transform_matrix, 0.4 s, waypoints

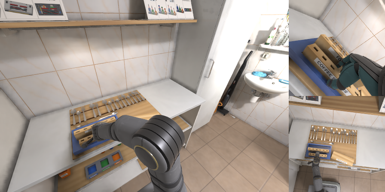R 495 135 64, 15 1 -99, 99 3 15, 23, tips 13 15 104, 13 63 106, 5 37 61. Base. Head -30 35. Camera 15 115 620, 71 -41 -57, -50 -86 0
matrix: -0.029 0.988 0.152 0.495 1.000 0.028 0.007 0.135 0.002 0.152 -0.988 0.064; gripper: 0.023; thumb: 0.013 0.015 0.104; index: 0.013 0.063 0.106; middle: 0.005 0.037 0.061
base: 0.000 0.000 0.000
head: -0.528 0.613

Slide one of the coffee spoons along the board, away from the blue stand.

matrix: -0.029 0.988 0.152 0.494 1.000 0.028 0.007 0.136 0.002 0.152 -0.988 0.087; gripper: 0.022; middle: 0.005 0.037 0.062
base: 0.000 -0.001 -0.001
